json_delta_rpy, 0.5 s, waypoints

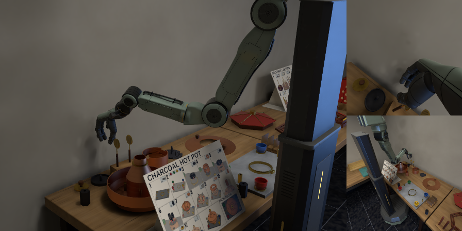R 674 240 201, 10 0 -100, 99 5 9, 26, tips 20 34 148, 31 79 150, 8 79 150, -13 48 80. Base. Camera -568 1226 872, 62 -71 -34, -75 -66 2

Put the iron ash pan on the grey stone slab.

{"arm": {"position": {"x": 7.6, "y": 35.3, "z": -125.4}, "rotation": {"roll": 0.4, "pitch": -1.6, "yaw": 4.7}, "grip": 0.23, "thumb": {"thumb_x": 0.1, "thumb_y": -0.2, "thumb_z": 0.1}, "index": {"index_x": 0.0, "index_y": 0.6, "index_z": -0.7}, "middle": {"middle_x": 0.0, "middle_y": 0.3, "middle_z": -0.7}, "ring": {"ring_x": 0.8, "ring_y": 0.0, "ring_z": 0.1}}}
